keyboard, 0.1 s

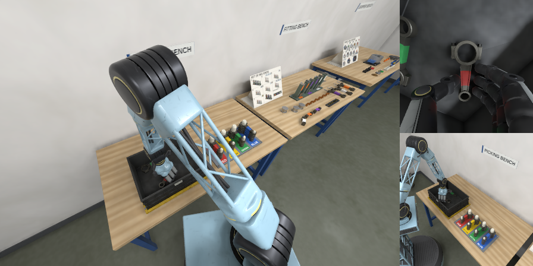R -208 854 420, 3 100 -1, 91 -3 -41, 29, tips 0 -26 175, 30 27 178, 0 27 177, -30 26 178. Base. Camera 1670, 0 73 68, 100 0 0

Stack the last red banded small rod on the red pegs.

> f1 w1 z5
